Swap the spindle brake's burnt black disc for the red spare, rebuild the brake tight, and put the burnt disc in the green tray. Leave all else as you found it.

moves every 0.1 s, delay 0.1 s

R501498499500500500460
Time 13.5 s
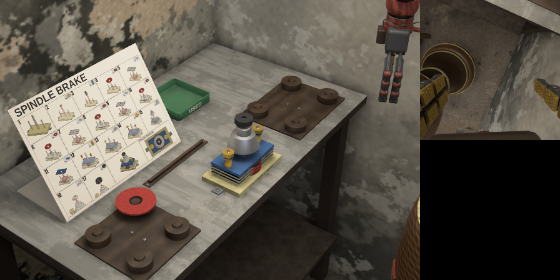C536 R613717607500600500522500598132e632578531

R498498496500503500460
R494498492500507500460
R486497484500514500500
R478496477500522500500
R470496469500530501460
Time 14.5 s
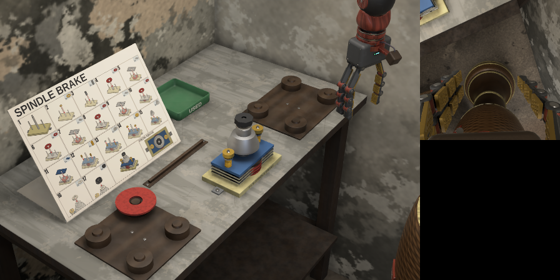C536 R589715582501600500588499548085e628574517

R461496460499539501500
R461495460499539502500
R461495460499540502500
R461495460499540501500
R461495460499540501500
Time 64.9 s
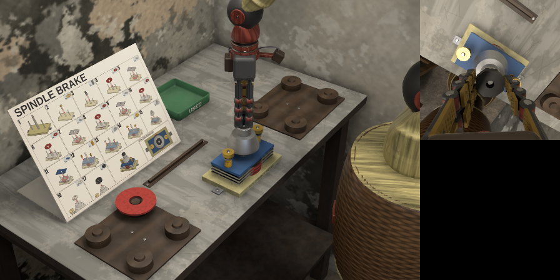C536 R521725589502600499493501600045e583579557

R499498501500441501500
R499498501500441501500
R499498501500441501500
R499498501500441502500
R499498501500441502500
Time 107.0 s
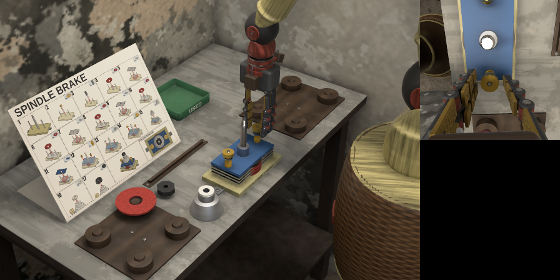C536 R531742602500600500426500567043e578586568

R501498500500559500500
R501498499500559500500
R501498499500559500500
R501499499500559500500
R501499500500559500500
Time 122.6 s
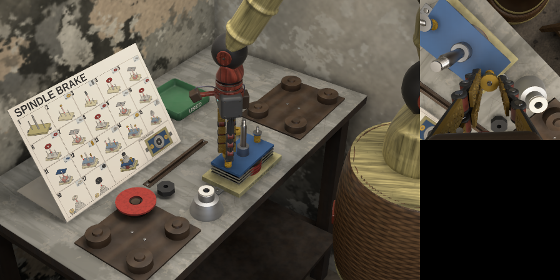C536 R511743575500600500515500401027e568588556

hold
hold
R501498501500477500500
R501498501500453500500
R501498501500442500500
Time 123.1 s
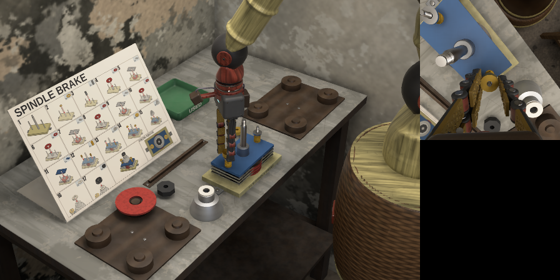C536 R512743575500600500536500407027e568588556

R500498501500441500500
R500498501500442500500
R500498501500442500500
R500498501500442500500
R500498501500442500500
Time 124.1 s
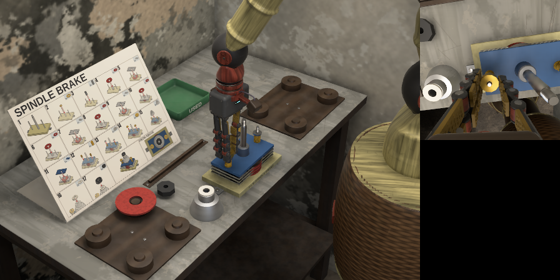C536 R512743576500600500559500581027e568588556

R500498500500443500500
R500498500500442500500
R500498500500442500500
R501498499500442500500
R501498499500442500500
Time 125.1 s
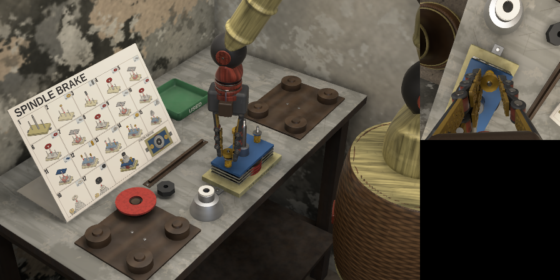C536 R511743576501600500400501507027e568588556

R501498500500442500516
R501498500500442500500
R501498501500450501500
R501498501500491501500
R502499500500534500500
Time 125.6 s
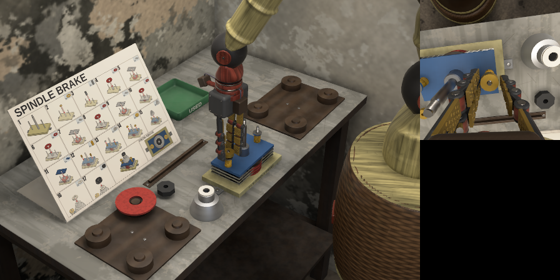C536 R511743576500600500436500423037e568588556

R502499500499556499500
R501499500499560500500
R501499500500560500500
R501498500500560500500
R501498500500560500500
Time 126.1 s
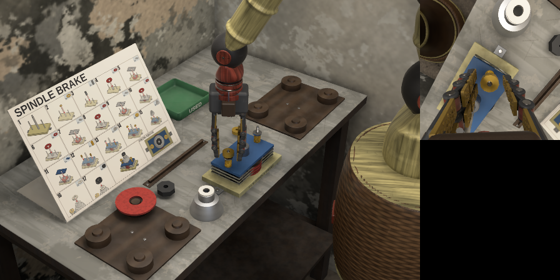C536 R511743576500600500401500514043e568588556

R501498500500560500500
R501499500500560500500
R501499501500560500500
R501499501500560499500
R501498500500560500500
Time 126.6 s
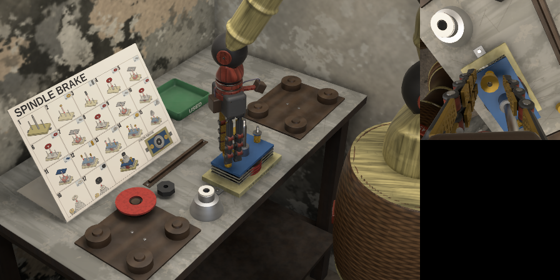C536 R511743576500600500469500595043e568588556

R501498500500560500500
R502498500500560500500
R501499500500560500500
R501499500500560500500
R501498500500560500500
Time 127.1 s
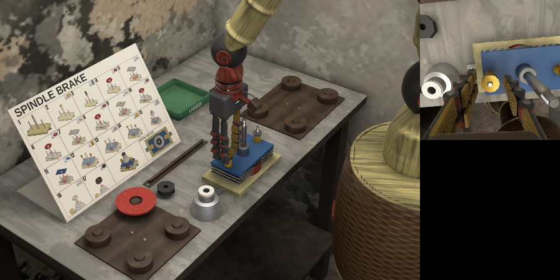C536 R511743576501600500571499570043e568588556

R501498501500560500500
R501498501500560501500
R501499500500560501500
R501499500500560500500
R501499500500560500500
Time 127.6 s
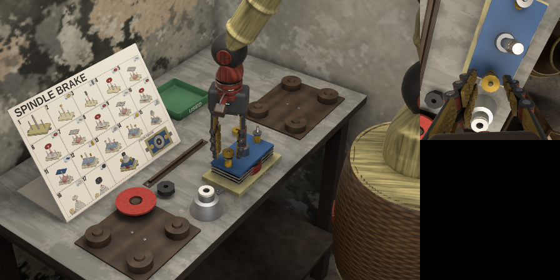C536 R511743576500600500594500467043e568588556

R501498500500560500500
R501498500500560500475
R501498500500560500500
R501499500500556500500
R501499500500535500500
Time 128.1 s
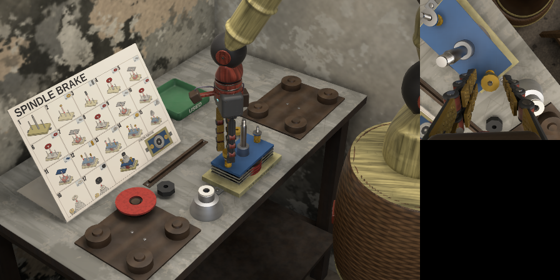C536 R511743576501600500513500401043e568588556

R501499500500513500500
hold
hold
hold
hold
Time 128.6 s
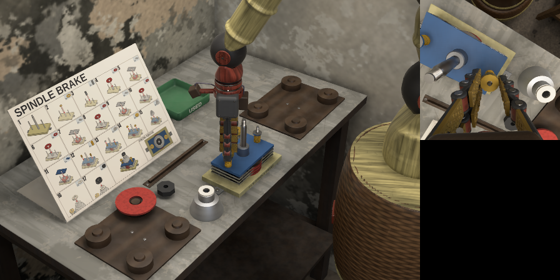C536 R511743576501600500492500400028e568588556

R501498501500475501500
R501498501500451501500
R501498501500441500500
R501498501500440500500
R501498501500439501500
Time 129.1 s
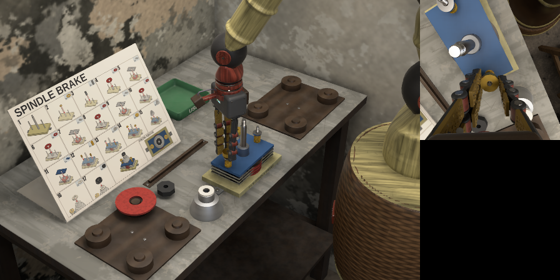C536 R511743575501600500556499417027e568588556

R501498501500439501500
R500498501500440500500
R500498501500440500500
R500498501500440501500
R500498501500440501500
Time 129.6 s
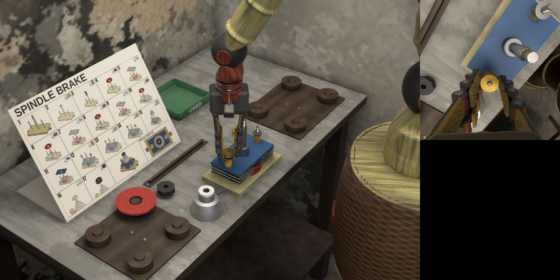C536 R512743576501600500599499514027e568588556

R500498501500440501500
R500498500500440501500
R500498500500440501500
R500498500500439501500
R500498500500439501500
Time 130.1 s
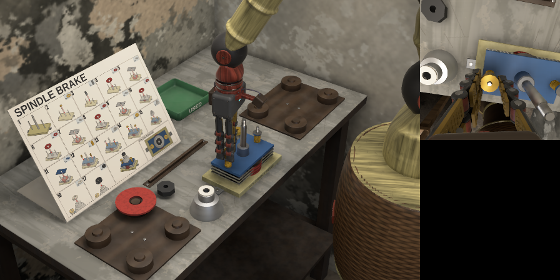C536 R512743576501600500520500598027e568588556

R500498500500440500500
R500498500500440500500
R500498500500440501500
R501498500500440501500
R501498500500440500500
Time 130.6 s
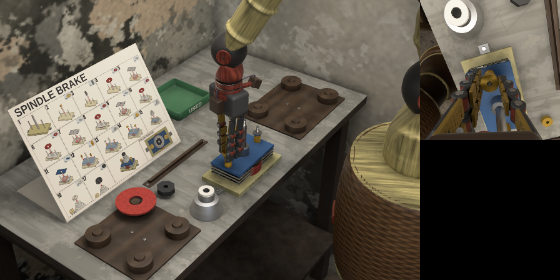C536 R511743576500600500429500570027e568588556

R501498500500440500500
R501498500500440500500
R501498500500440500500
R501498500500440500516
R501498500500440500500
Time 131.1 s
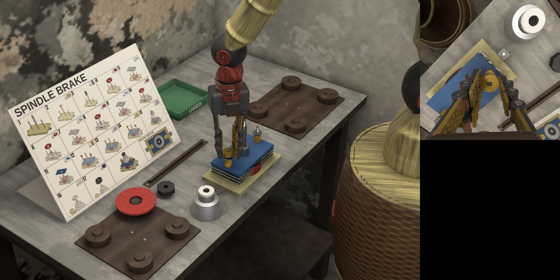C536 R511743576500600500405501467027e568588556

R501498500500448500500
R501498500500489500500
R501498501500533500500
R502498501500555500500
R502499500500560500500
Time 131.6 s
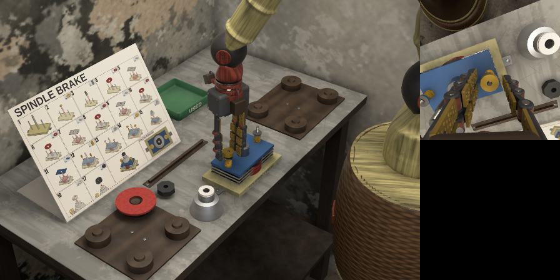C536 R511742576501600500409501459043e569588556

R501499500500561500500
R501499500500560500500
R501498500500560500500
R501498500500560500500
R501499500500560500500
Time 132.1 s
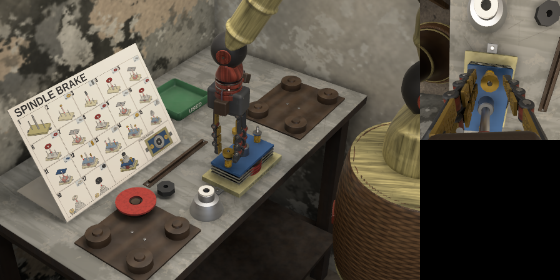C536 R511742576501600500417501555043e569588556

R501499500500560500500
R501499500500560500500
R501498501500560500500
R501498501500560500500
R501498500500560500500
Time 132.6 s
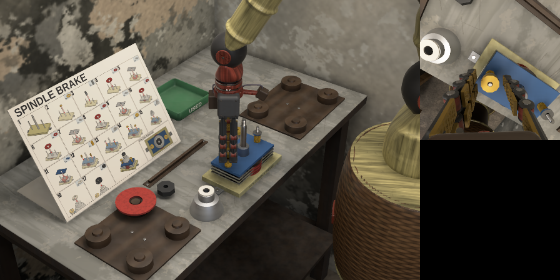C536 R511743576501600500513500599043e568588556

R501499500500560500500
R501499500500560500500
R501499500500560500500
R501498500500560500500
R502498500500560500500
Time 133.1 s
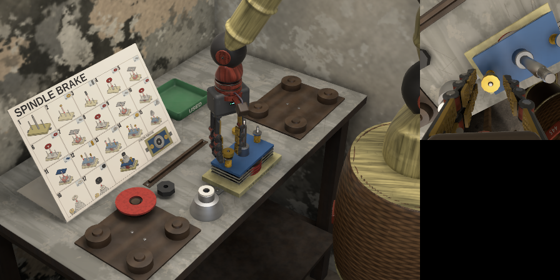C536 R511743576501600500598499522043e568588556

R502498501500560500500
R501499501500560500500
R501499500500560500500
R501498500500560500500
R501498500500560500475
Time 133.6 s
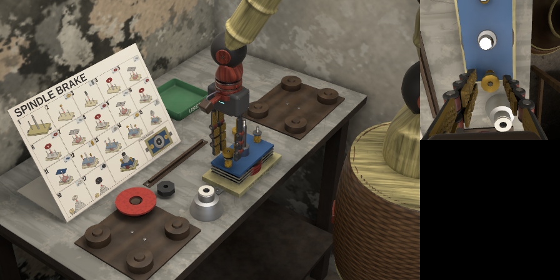C536 R511743576501600500563499422043e568588556

R501498500501560500500
R501499500501556500500
R501499500500535500500
R501499500500513500500
hold
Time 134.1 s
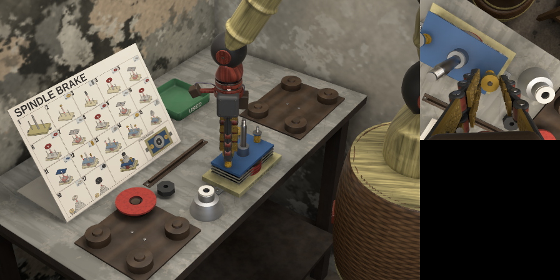C536 R511743576501600500492500400029e568588556

hold
hold
hold
R501498501500475501500
R501498501500450501500
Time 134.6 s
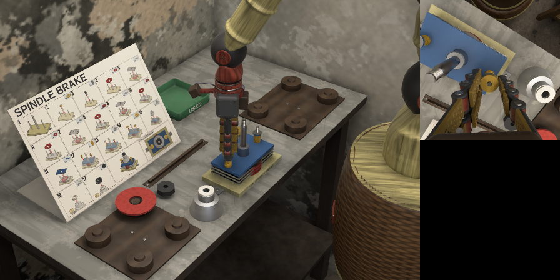C536 R511743575501600500496500400027e568588556

R501498501500440501500
R500498501500440500500
R500498501500440500500
R500498501500440501500
R500498501500440501500
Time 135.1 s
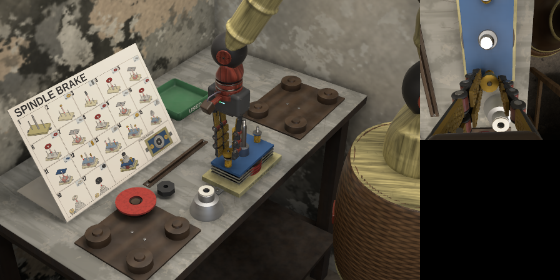C536 R512743576501600500587499450027e568588556

R500498501500439500500
R500498501500439500500
R500498500500440500500
R500498500500440500500
R500498500499439500500
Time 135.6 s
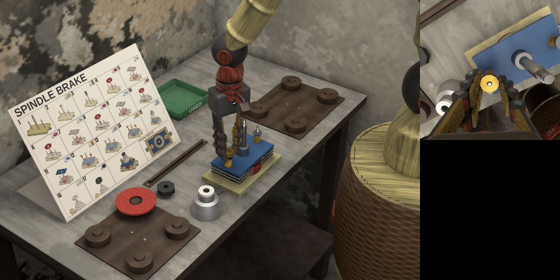C536 R512743576501600500583499555027e568588556

R500498500500439500500
R500498500500440500500
R500498500500440500500
R500498500500440501500
R501498500500440500500
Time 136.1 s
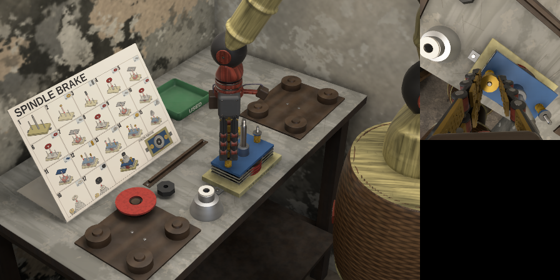C536 R511742576501600500487500599027e568588556

R501498500500440500500
R501498500500439500500
R501498500500439500500
R501498500500440500500
R501498500500440500500
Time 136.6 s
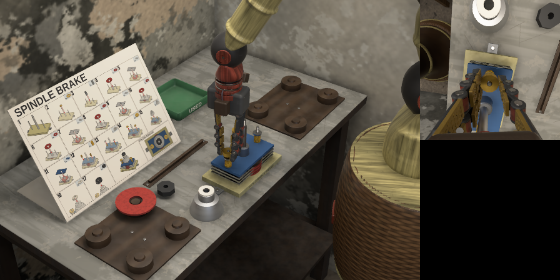C536 R511742576500600500402500521027e568587556

R501498500500440500500
R501498500500440500516
R501498500500440500500
R501498501500448500500
R501498501500489500500
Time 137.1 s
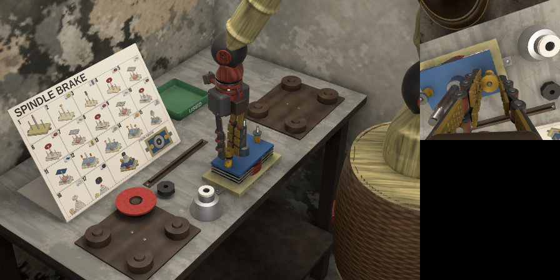C536 R511742575500600500428500430027e569587556

R501498501500533500500
R502499500500556500500
R502499500500560500500
R501498500500560500500
R501498500500560500500
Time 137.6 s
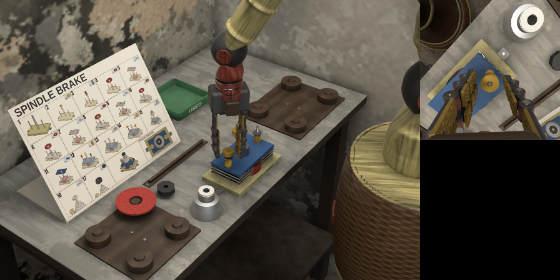C536 R511742576500600500400500491043e569587556

R501499500500560500500
R501499500500560500500
R501499500500560500500
R501498501500560500500
R501498501500560500500
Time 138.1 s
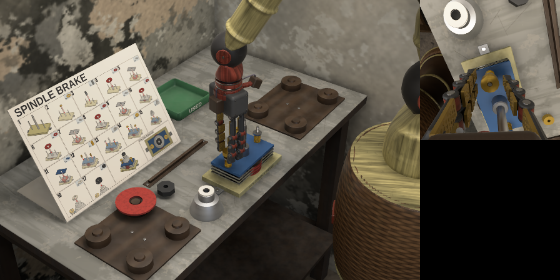C536 R511742576501600500448500585043e569587556

R501498500500560500500
R501499500500560500500
R501499500500560500500
R501499500500560500500
R501498500500560500500
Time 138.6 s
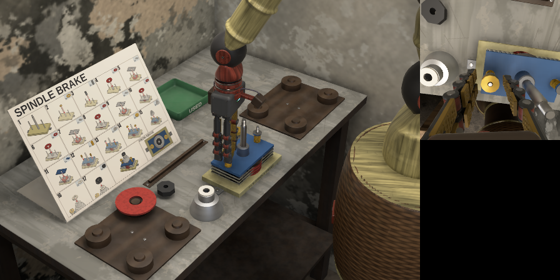C536 R511742576501600500553499585043e568587556

R502498500500560501500
R502498501500560501500
R502499500500560500500
R501499500500560500500
R500499500500560500500
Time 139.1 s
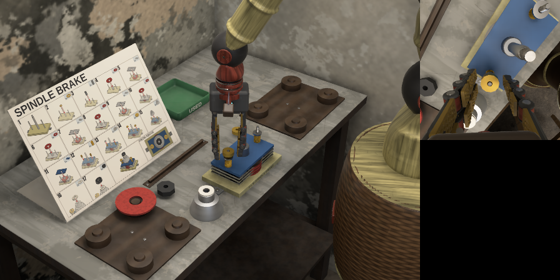C536 R512742576501600500599500490043e569587556

R501498500500560500500
R501498500500560500500
R501498500500560500475
R501499500500560500500
R501499501500556500500
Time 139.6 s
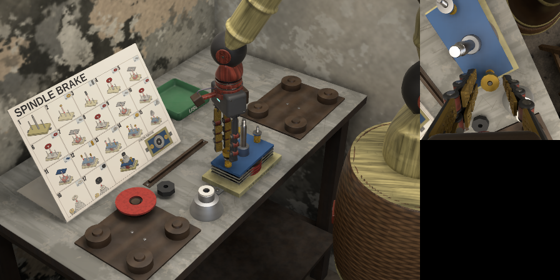C536 R511742576501600500535500406043e569587556

R501499501500535501500
R501498500500513501500
hold
hold
hold
